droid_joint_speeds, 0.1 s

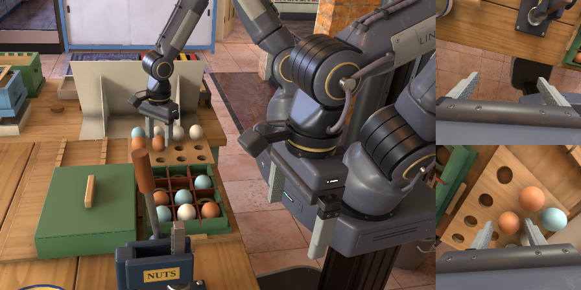R joints 27 32 6 114 -42 33 -23, 390 -335 63, 0 0 -100, 60 -80 0, 58. L joints 4 -3 -2 117 -22 65 3, 328 302 269, 0 0 -100, 0 -100 0, 110. Torso joints 526. Base. Camera 593 659 631, -32 -81 -50, -94 33 6

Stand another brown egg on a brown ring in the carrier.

[0.01, 0.00, 0.00, -0.01, 0.01, 0.01, -0.01, 0.67, 0.00, 0.00, 0.00, 0.00, 0.00, 0.00, 0.00, 0.00, 0.000, 0.000, 0.000, 0.00]
